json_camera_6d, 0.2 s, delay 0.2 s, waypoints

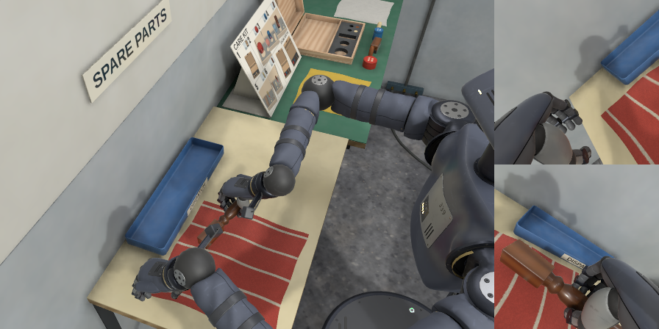R -36 123 1161, -7 64 77, -84 -45 30, 23, tips 15 28 124, 21 67 125, 4 66 125, -13 65 121, -28 64 109. L -181 274 953, -1 69 73, 90 33 -30, 34, tips 15 -23 124, 21 -71 125, 4 -71 125, -12 -72 122, -28 -74 109. Base. Camera 1015, 0 -69 -73
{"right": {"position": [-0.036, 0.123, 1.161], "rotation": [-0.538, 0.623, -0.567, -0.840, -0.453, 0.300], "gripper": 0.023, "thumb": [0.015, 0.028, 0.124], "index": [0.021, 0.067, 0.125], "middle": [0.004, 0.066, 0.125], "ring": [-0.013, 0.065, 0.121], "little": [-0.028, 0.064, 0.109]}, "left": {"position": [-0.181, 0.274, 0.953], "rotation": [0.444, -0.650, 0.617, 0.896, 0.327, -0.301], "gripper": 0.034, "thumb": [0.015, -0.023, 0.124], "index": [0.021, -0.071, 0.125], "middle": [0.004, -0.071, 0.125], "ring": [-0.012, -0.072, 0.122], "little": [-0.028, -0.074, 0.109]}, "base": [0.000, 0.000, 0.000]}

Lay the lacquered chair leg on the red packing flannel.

{"right": {"position": [-0.047, 0.204, 1.114], "rotation": [-0.345, 0.690, -0.636, -0.935, -0.309, 0.172], "gripper": 0.009, "thumb": [0.015, 0.050, 0.117], "index": [0.020, 0.054, 0.121], "middle": [0.004, 0.060, 0.123], "ring": [-0.012, 0.061, 0.120], "little": [-0.028, 0.064, 0.109]}, "left": {"position": [-0.181, 0.273, 0.952], "rotation": [0.435, -0.653, 0.620, 0.900, 0.321, -0.293], "gripper": 0.034, "thumb": [0.015, -0.022, 0.124], "index": [0.021, -0.072, 0.125], "middle": [0.004, -0.071, 0.125], "ring": [-0.012, -0.072, 0.122], "little": [-0.028, -0.074, 0.109]}, "base": [0.000, 0.000, 0.000]}
